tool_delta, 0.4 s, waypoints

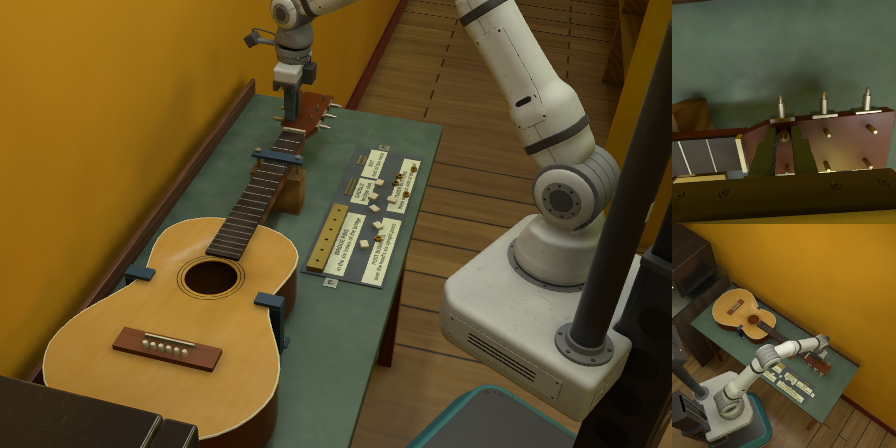R -49 822 1436, 0 100 0, 25 0 97, 16. Base. Camera 940, 3 61 79, 100 -5 0

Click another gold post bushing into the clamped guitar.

R498500497500500500512 B500500500
